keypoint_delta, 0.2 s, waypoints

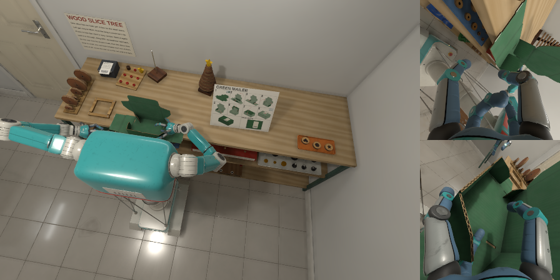R -275 1337 738, -88 44 20, 21 -3 98, 126, tips 0 -78 120, 46 0 123, 0 82 117, -23 0 122. L -656 1325 690, 82 54 20, -4 -29 95, 0, tips 0 28 124, 51 0 127, 0 17 79, -34 0 126. Base. Camera 2176, 4 90 44, 100 -5 0

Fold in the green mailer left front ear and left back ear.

R498512497500496497499502498t500503502i500500500m500488506r483500502 L500525477485500534498492535i501500500m500500500r500499500
